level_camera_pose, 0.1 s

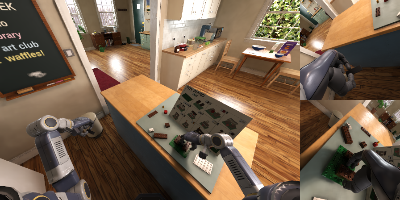R 240 651 294, 0 100 0, -68 0 73, 40, tips 15 19 124, 24 74 125, 7 74 125, -10 41 63, -22 40 57. L -366 539 328, -1 100 0, -28 0 -96, 4, tips 17 -32 107, 18 -59 108, 6 -44 67, -10 -42 59, -22 -41 54. Base. Camera 1554, 0 66 75, 100 0 0
R560663323500600500432500573040t500500500i500500500m500500500r500500500l500500500 L408635332499600500472500404004t500500500i500500500m500500500r500500500l500500500 B500500500

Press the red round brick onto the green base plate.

R559657326500600500434500575045t500498500i500503500m500503500r500500502l500500501 L408635332499600500472500404000t500499499i501504498m500500499
